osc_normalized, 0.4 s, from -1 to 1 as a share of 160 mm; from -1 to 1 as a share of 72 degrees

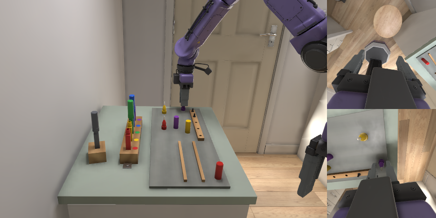R 217 -657 47, 0 1 -100, -52 -86 0, 26. L 475 -7 165, 0 0 -100, 0 -100 0, 94. Camera 834 57 421, -54 -74 -40, -82 58 3

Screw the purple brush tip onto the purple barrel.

[-0.002, 0.003, -0.077, -0.005, 0.001, 0.000, 0.44, 0.000, 0.000, 0.000, 0.000, 0.000, 0.000, -1.00]
